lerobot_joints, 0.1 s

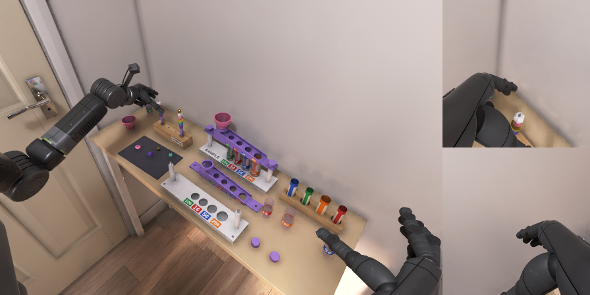R joints 0 32 3 131 -148 40 -105, 470 -214 337, 58 76 -29, 81 -53 24, 96, tips 15 -12 123, 21 106 124, 4 106 125, -13 107 122, -28 104 102. L joints 8 29 19 93 10 -55 76, 518 536 146, 68 -19 -70, -27 -96 0, 96, tips 15 12 123, 23 -104 125, 6 -106 125, -10 -40 65, -21 -39 59. Torso joints 389. Base. Camera 189 -222 659, 47 56 -68, 77 -64 2
{"right_j1.pos": -0.1, "right_j2.pos": 31.8, "right_j3.pos": 3.5, "right_j4.pos": 130.6, "right_j5.pos": -147.5, "right_j6.pos": 40.3, "right_j7.pos": -105.3, "right_grip.pos": 100, "right_thumb_x.pos": 14.9, "right_thumb_y.pos": -12.0, "right_thumb_z.pos": 123.1, "right_index_x.pos": 21.1, "right_index_y.pos": 105.7, "right_index_z.pos": 124.2, "right_middle_x.pos": 3.9, "right_middle_y.pos": 106.3, "right_middle_z.pos": 125.3, "right_ring_x.pos": -12.5, "right_ring_y.pos": 106.7, "right_ring_z.pos": 121.6, "right_little_x.pos": -28.1, "right_little_y.pos": 104.4, "right_little_z.pos": 102.2, "left_j1.pos": 8.0, "left_j2.pos": 28.8, "left_j3.pos": 19.0, "left_j4.pos": 92.7, "left_j5.pos": 10.5, "left_j6.pos": -55.2, "left_j7.pos": 76.4, "left_grip.pos": 100, "left_thumb_x.pos": 15.1, "left_thumb_y.pos": 12.1, "left_thumb_z.pos": 123.0, "left_index_x.pos": 23.3, "left_index_y.pos": -104.3, "left_index_z.pos": 124.8, "left_middle_x.pos": 6.0, "left_middle_y.pos": -106.0, "left_middle_z.pos": 125.4, "left_ring_x.pos": -10.1, "left_ring_y.pos": -40.1, "left_ring_z.pos": 65.4, "left_little_x.pos": -21.3, "left_little_y.pos": -38.8, "left_little_z.pos": 59.2, "t1.pos": 388.8, "forward.pos": 0.0, "left.pos": 0.0, "turn_left.pos": 0.0}

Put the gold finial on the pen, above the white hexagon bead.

{"right_j1.pos": -0.1, "right_j2.pos": 31.8, "right_j3.pos": 3.5, "right_j4.pos": 130.6, "right_j5.pos": -147.5, "right_j6.pos": 40.3, "right_j7.pos": -105.3, "right_grip.pos": 100, "right_thumb_x.pos": 14.9, "right_thumb_y.pos": -12.0, "right_thumb_z.pos": 123.1, "right_index_x.pos": 21.1, "right_index_y.pos": 105.6, "right_index_z.pos": 124.3, "right_middle_x.pos": 3.9, "right_middle_y.pos": 106.3, "right_middle_z.pos": 125.3, "right_ring_x.pos": -12.6, "right_ring_y.pos": 106.7, "right_ring_z.pos": 121.6, "right_little_x.pos": -28.2, "right_little_y.pos": 104.3, "right_little_z.pos": 102.2, "left_j1.pos": 6.5, "left_j2.pos": 29.0, "left_j3.pos": 19.9, "left_j4.pos": 94.2, "left_j5.pos": 11.3, "left_j6.pos": -55.5, "left_j7.pos": 76.2, "left_grip.pos": 87, "left_thumb_x.pos": 15.1, "left_thumb_y.pos": -0.9, "left_thumb_z.pos": 125.0, "left_index_x.pos": 23.3, "left_index_y.pos": -93.3, "left_index_z.pos": 125.8, "left_middle_x.pos": 6.0, "left_middle_y.pos": -95.0, "left_middle_z.pos": 125.4, "left_ring_x.pos": -10.1, "left_ring_y.pos": -39.9, "left_ring_z.pos": 66.1, "left_little_x.pos": -21.0, "left_little_y.pos": -38.7, "left_little_z.pos": 59.4, "t1.pos": 388.8, "forward.pos": 0.0, "left.pos": 0.0, "turn_left.pos": 0.0}
